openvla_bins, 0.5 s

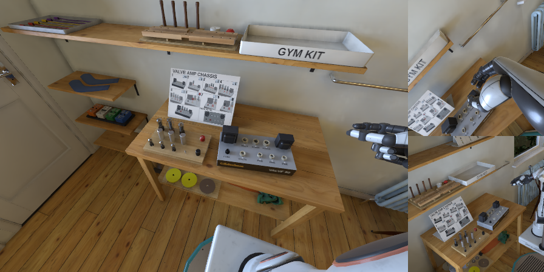R 472 -12 479, -60 -24 76, 80 -17 57, 35, tips 22 38 176, 33 94 177, 9 95 177, -14 57 93, -31 56 84. Base. Head 19 47. Camera 680, 0 -68 -73

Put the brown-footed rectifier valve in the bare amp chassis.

53 96 173 98 115 84 73 128 127 128 128 130 129 128 129 129 128 128 129 128 128 128 128 128 128 128 128
